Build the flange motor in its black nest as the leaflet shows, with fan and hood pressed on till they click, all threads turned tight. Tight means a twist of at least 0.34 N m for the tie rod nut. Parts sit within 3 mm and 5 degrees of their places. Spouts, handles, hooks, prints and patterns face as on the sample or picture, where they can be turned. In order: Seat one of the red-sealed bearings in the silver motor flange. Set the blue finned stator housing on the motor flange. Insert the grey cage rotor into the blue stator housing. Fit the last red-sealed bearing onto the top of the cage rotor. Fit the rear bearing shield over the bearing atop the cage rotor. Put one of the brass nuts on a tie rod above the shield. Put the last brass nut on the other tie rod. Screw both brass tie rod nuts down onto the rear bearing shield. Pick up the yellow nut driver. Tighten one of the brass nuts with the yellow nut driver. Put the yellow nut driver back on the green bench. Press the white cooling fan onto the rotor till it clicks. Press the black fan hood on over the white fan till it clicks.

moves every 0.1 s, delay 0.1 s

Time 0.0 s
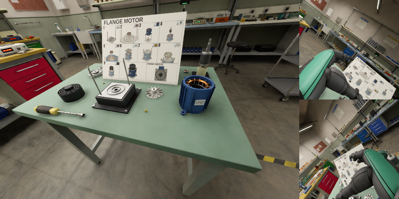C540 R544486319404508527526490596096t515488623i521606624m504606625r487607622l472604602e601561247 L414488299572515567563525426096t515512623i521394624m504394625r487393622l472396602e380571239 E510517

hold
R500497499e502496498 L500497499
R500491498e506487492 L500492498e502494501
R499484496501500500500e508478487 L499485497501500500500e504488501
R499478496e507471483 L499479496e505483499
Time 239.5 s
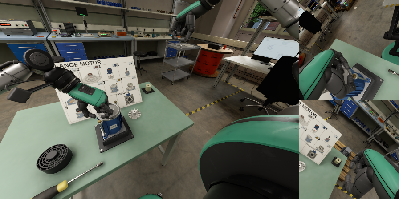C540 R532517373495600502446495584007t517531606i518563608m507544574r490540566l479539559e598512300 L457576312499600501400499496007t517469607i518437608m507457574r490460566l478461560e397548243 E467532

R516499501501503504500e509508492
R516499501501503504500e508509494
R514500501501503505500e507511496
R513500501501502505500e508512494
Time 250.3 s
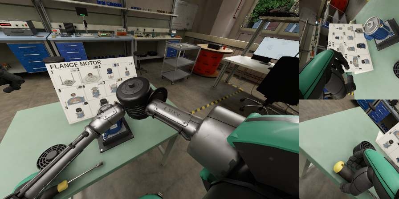C540 R420617264501600499434501575052t515513624i521580625m504580625r488581621l472582609e492545306 L404547304471593524437500422007t517469607i518437608m507457574r490460566l478461560e379536203 E467532

Rt500512500i500488500m500488500r500488500l500487500
Rt500511500i500488500m500488500r500488500l500487500
Rt500510500i500488500m500488500r500488500l500489500
Rt500498500i500497500m500495500r500495500l500495500
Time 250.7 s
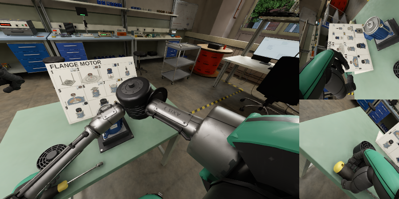C540 R420617264501600499434501575029t515524625i521568626m504568625r488568622l472568609e492545306 L404547304471593524437500422007t517469607i518437608m507457574r490460566l478461560e379536203 E467532

Rt500501499i500497499m500501500r500494500l501496500
Rt502519495i499491497m500498498
Rt504535488i499483495m500493497
Rt505544481i499477492m501489496r501494498
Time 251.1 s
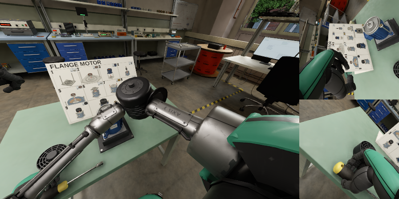C540 R420617264501600499434501575028t515523624i521566626m504566625r487562622l473563609e492545306 L404547304471593524437500422007t517469607i518437608m507457574r490460566l478461560e379536203 E467532

Rt504541481i499476491r501493497
Rt504541481i499474490m501487495r501492497l500499500
hold
Rr500493498
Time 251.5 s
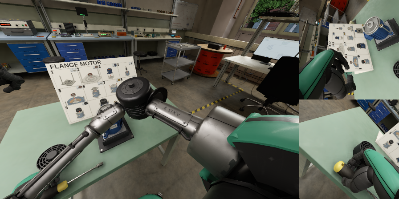C540 R420617264501600499434501575025t516527624i520567626m504565625r488562622l473562609e492545306 L404547304471593524437500422007t517469607i518437608m507457574r490460566l478461560e379536203 E467532

hold
R500499499 L500500499500501500500
R500493499e502504502 L497500498500503500500
R500485499e505508504 L493499495500505500500
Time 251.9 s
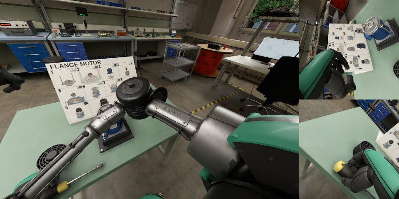C540 R420617264501600499434501575025t516526624i520567626m504565625r487562622l473562609e493545306 L404547304471593524436500423007t517469607i518437608m507457574r490460566l478461560e379536203 E467532

R500479501499499501500e508509506 L487499491500509500500
R501475502497498501500e512509509 L482499488500513500500
R502470505492496501500e519509515 L478500485500516500500
R503465507487494501500t501540481r501494498 L477500484500517500500
